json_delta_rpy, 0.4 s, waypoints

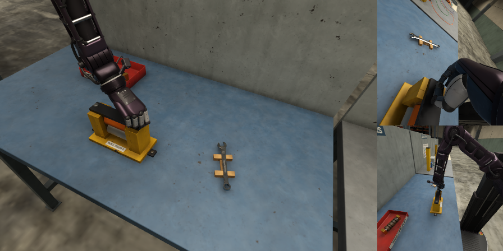R 6 -500 122, 0 0 -100, -100 7 0, 4, tips 14 26 90, 15 49 92, 5 37 62, -9 34 55, -18 33 49. Base. Camera -327 -205 573, 34 -60 -72, -84 -54 5

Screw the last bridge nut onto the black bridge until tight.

{"arm": {"position": {"x": 0.4, "y": 0.3, "z": 0.4}, "rotation": {"roll": -0.4, "pitch": -0.2, "yaw": -12.6}, "grip": 0.00, "thumb": {"thumb_x": 0.9, "thumb_y": 6.3, "thumb_z": -2.4}, "index": {"index_x": 1.1, "index_y": -5.9, "index_z": -3.4}, "middle": {"middle_x": 0.0, "middle_y": 0.1, "middle_z": -5.2}, "ring": {"ring_x": 0.0, "ring_y": 0.0, "ring_z": -3.0}, "little": {"little_x": 0.8, "little_y": 0.0, "little_z": -2.8}}, "base": {"forward": 0.1, "left": 0.0, "turn_left": 0.0}}
